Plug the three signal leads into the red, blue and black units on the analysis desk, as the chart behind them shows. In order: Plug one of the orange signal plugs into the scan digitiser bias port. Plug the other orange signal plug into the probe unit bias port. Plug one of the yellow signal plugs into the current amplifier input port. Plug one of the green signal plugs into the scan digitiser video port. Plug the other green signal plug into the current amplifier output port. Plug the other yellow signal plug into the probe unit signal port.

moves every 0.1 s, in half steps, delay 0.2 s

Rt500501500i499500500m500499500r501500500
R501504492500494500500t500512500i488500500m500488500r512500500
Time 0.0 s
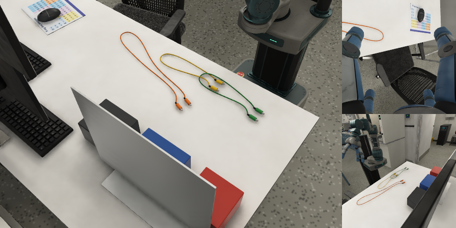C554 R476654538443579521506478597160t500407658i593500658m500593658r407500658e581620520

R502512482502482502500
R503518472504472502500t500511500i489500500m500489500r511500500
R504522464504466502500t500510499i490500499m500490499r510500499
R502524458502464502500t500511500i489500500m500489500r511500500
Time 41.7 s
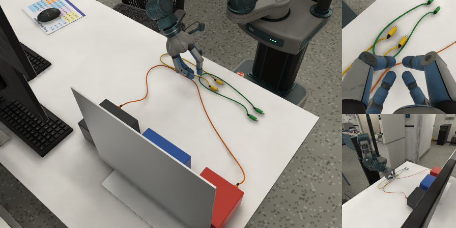C554 R509727469545581462436500423024t500479657i522500657m500522658r479500657e521631523

R558526480493498491500
R552530481493500493500
R534532487
R515530494498500498500
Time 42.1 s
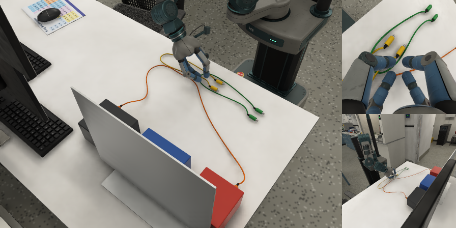C554 R519731466550577460437500422024t500479657i522500657m500522658r479500657e521632520

R504518498
R500506498
R495500493
R492500485r499500501
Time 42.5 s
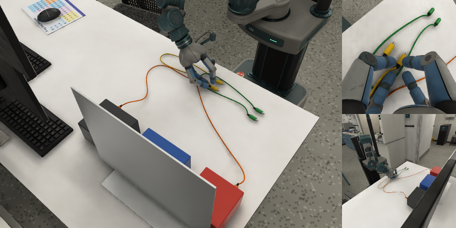C554 R522736464551575458437500423024t500479657i522500657m500522658r479500657e519634518

R490500481
R490500479
R488500479
R488498481
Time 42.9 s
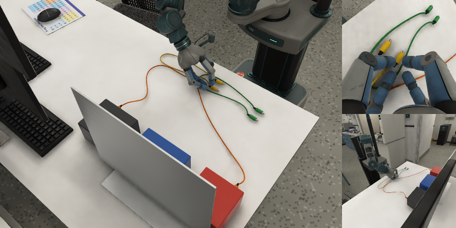C554 R520736461551575458437500422024t500479657i522500657m500522658r479500657e518635516

R491484491r498500500
R494470501498496502500
R495468508493488507500r499500500
R495476506491482511500
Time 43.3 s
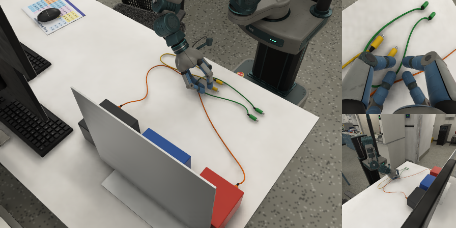C554 R518734458551575459437500422024t500479657i522500657m500522658r478500658e519635516

R495482506489476513500r501500500
R493484507486472515500
R493486507484472516500
R493488505484472516500
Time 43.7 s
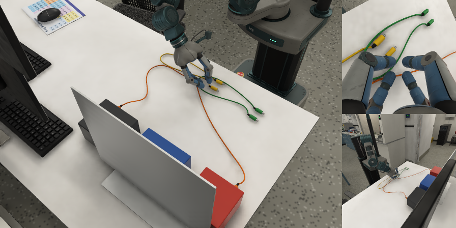C554 R517730459550577460447491416024t500479657i522500657m500522658r477500658e520634517

R495488506486470517500
R493488507486470517500
R495488508486472517500
R495488508486472517500
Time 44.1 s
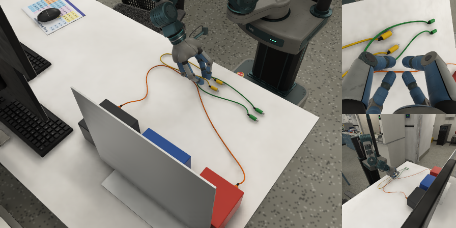C554 R515727461549578462471474408024t500479657i522500657m500522658r478500657e522632519

R495490506486474515500
R496492504489478513500
R496494504491482509500
R498494504493486507500
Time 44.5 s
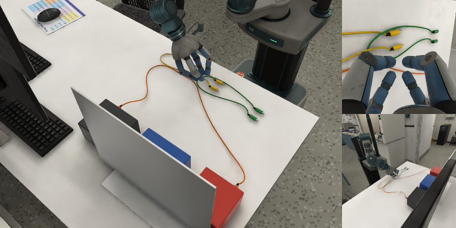C554 R514724462548580464493462408024t500479657i522500657m500522658r478500657e523631520

hold
hold
R500500500500500500500
hold
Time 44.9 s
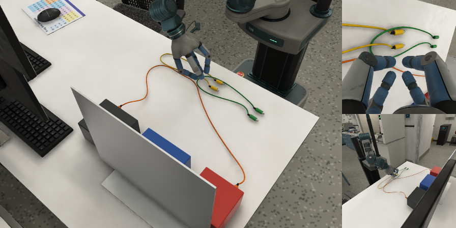C554 R514723463547581464502458409024t500479657i522500657m500522658r478500657e523630521

hold
R515510496495500493500
R529522493488500485500
R541530492482500478500
R545534491482500476500
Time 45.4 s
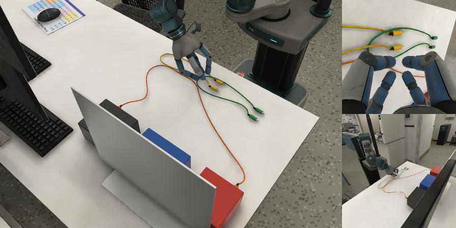C554 R517726462551577461500455411024t500479657i522500657m500522658r478500657e521632521

R541540490484500478500
R531544493488500483500
R518540498491500491500
R506530501496500498500
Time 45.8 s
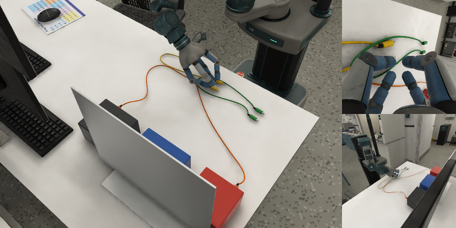C554 R526733460562563453493445417024t500479657i522500657m500522658r478500657e512640519

R500516500
R500506500t500499500
Rr498500501
hold
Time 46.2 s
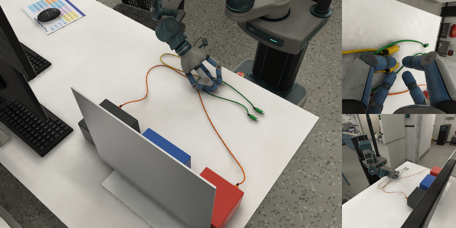C554 R527737460563561452492444418023t500480657i522500657m500522658r480500657e509643518

Rt500497501
Rt500503501i496500500m500495500r498500501
R498504500
Rt500504501i496500500m500495500
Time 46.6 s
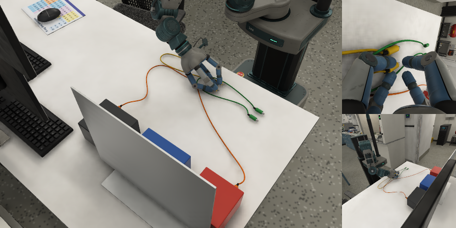C554 R527737460563561452492444418023t500480657i522500657m500522658r480500657e509643518

Rt500501499i498500499m500497499r501500500
Rt500506497i492500496m500492496r508500497
Rt500510495i487500494m500487493r514500494
R500502500t500511495i486500493m500486493r515500493
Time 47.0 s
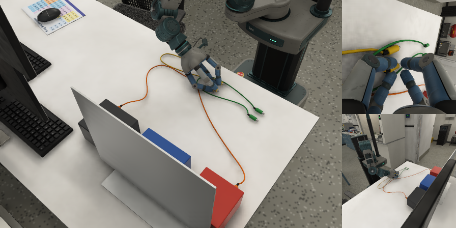C554 R526737460563561452492444418015t500482657i516500656m500516657r481500657e509643518

Ri491500495
Rm500492496
R500502500i493500496
hold
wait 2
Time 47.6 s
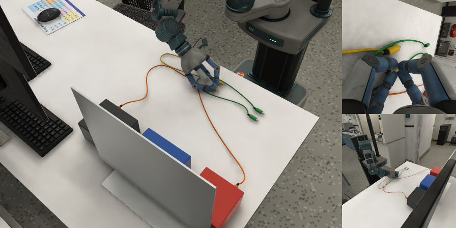C554 R526737460563561452492444418007t500483657i510500654m500510654r482500656e509643518

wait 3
R500500500
R500496500
R500490500
R502484500t500507497i497500499m500497498r510500496
R500476500t500504499i501500501m500501501r506500498
R500470500
R500474500t500504498
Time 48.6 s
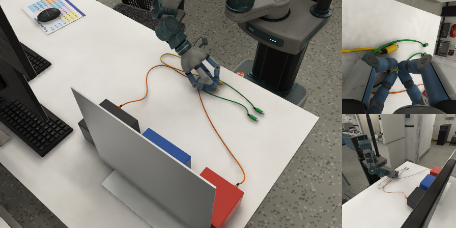C554 R527735460563562452492444417008t500483657i511500654m500510654r481500657e511641519

R500486500i499500499m500498499
hold
hold
hold
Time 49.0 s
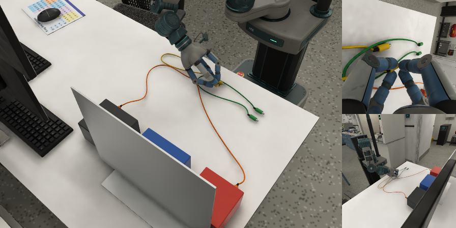C554 R527731460563562452492444417010t500483657i512500655m500512655r481500657e512639519

R487492493500510504500
R471484485497522508500
R462480480497530510500
R456478475497532512500
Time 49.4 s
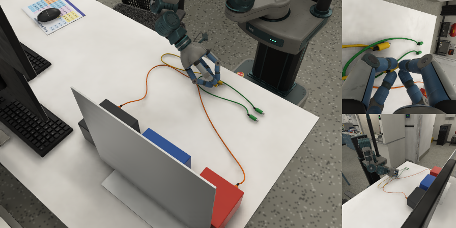C554 R524730459559563449489444418009t500483657i512500655m500511655r481500657e514637521

R455476473497534512500
R453474473497536514500
R453474473497536514500t500506498i498500500r508500497
R455474473497536514500t500507497i496500499m500496498r510500496
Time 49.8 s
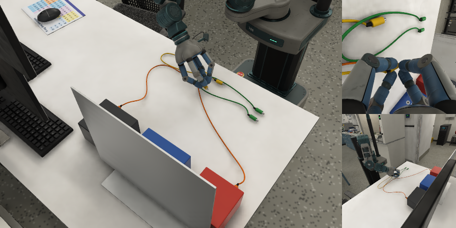C554 R516726454543565437477441423009t500483657i512500655m500511655r481500657e519633523

R453474473497536514500t500506498i498500499m500498499r508500497
R453474471497536514500t500506497i496500498m500496498r510500496
R453474471497536514500t500507497i495500498m500495498r511500495
R451476469497536514500t500508496i494500497m500494497r513500494
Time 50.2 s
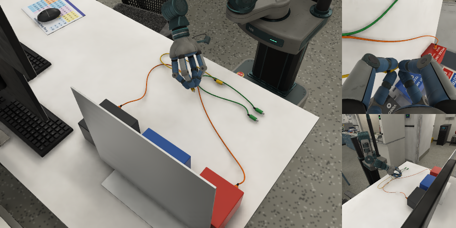C554 R505720448518566427463436432008t500483657i512500655m500511655r481500657e528627524

R449476468497536514500t500509496i493500496m500492496r514500493
R447476466497536514500t500510495i492500495m500492495r515500492
R443476466497538514500
R440478463497538514500i493500496m500493496r514500493
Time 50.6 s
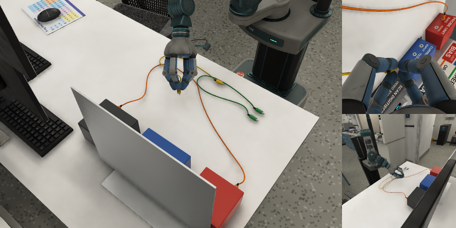C554 R492714440490565424453430447007t500484657i511500654m500510655r481500657e538624520

R434480459497536514500
R430482454499536514500i492500496m500492496r515500493
R425482446499536514500
R424484438497534512500
